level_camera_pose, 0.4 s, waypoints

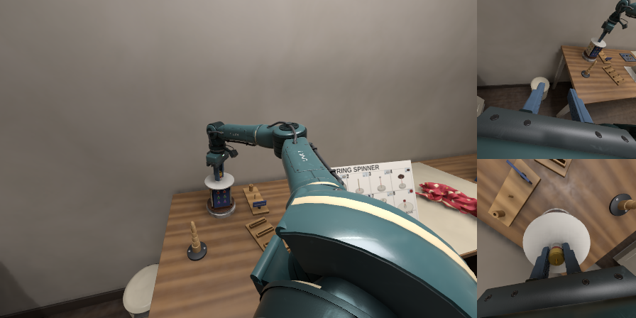R -85 393 617, 0 100 0, -39 0 -92, 25. L -444 237 36, 7 56 82, 100 -1 -8, 45. Base. Head -56 26. Camera 1437, 0 45 89, 100 0 0
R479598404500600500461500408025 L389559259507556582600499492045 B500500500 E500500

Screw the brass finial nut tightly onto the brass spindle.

R479598404500600500460500408036
